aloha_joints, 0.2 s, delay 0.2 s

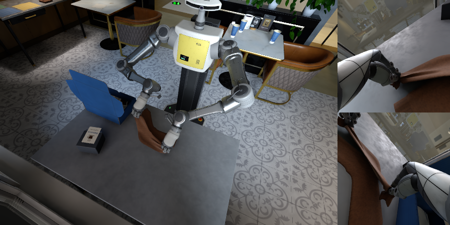R joints 41 43 -63 121 11 -94 71, 599 -169 69, 9 -21 -97, 100 0 10, 0, tips 17 42 135, 19 57 136, 7 53 136, -11 52 132. L joints 77 43 -104 96 31 -49 105, 727 97 47, 5 -10 -99, -100 0 -5, 0, tips 18 -46 134, 29 -53 135, 5 -55 136, -11 -52 132. Torso joints 708. Base. Camera 1178 273 947, -61 -23 -76, -42 90 6
[1.347, 0.753, -1.808, 1.674, 0.539, -0.848, 1.838, 0.00, 0.018, -0.046, 0.134, 0.029, -0.053, 0.135, 0.005, -0.055, 0.136, -0.011, -0.052, 0.132, 0.713, 0.745, -1.105, 2.109, 0.187, -1.641, 1.247, 0.00, 0.017, 0.042, 0.135, 0.019, 0.057, 0.136, 0.007, 0.053, 0.136, -0.011, 0.052, 0.132, 0.708, 0.000, 0.000, 0.000]

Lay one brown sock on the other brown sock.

[1.284, 0.832, -1.802, 1.925, 0.384, -1.041, 1.988, 0.00, 0.021, -0.073, 0.122, 0.020, -0.036, 0.127, 0.005, -0.044, 0.130, -0.011, -0.052, 0.131, 0.621, 0.786, -1.163, 2.287, 0.071, -1.711, 1.282, 0.00, 0.021, 0.074, 0.120, 0.021, 0.040, 0.128, 0.006, 0.043, 0.130, -0.011, 0.052, 0.132, 0.708, 0.000, 0.000, 0.000]
